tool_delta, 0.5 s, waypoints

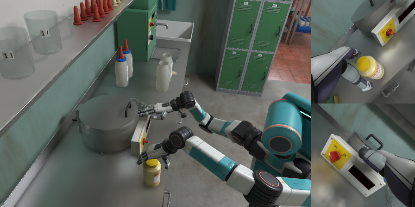R 20 891 1076, -39 92 -2, -92 -39 -4, 37, tips 52 87 65, 25 133 101, 4 146 101, -16 135 101, -36 117 86. L 35 857 755, 5 100 -1, 94 -5 -34, 93, tips 12 -2 124, 23 -119 112, 4 -124 117, -14 -123 110, -33 -111 92. Camera 993, 2 58 81, 100 -3 0

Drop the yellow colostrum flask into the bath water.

R500530470488500500504t499500499i500500499m499508488r500500500l500500500 L501499500500500500500t500500500i500500500m500501501r500501500l501501500
